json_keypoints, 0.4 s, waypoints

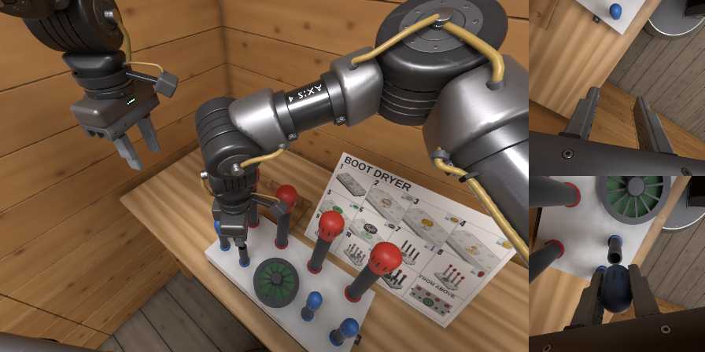R 380 101 226, -1 0 -100, -99 -11 1, 27. L 410 270 420, 0 0 -100, -99 16 0, 40. Base. Camera 130 12 694, 68 10 -73, 14 -99 0
{"right": {"points": [380.6, 101.8, 346.3, 403.1, 104.0, 226.2, 356.7, 99.0, 226.4]}, "left": {"points": [410.7, 270.2, 540.0, 381.1, 274.9, 420.1, 439.9, 265.3, 420.0]}, "base": [0.0, 0.0, 0.000]}

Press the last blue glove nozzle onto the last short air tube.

{"right": {"points": [380.1, 101.6, 326.3, 389.9, 102.6, 206.3, 370.0, 100.4, 206.3]}, "left": {"points": [409.7, 271.3, 539.1, 380.0, 274.3, 419.1, 438.8, 264.7, 419.1]}}
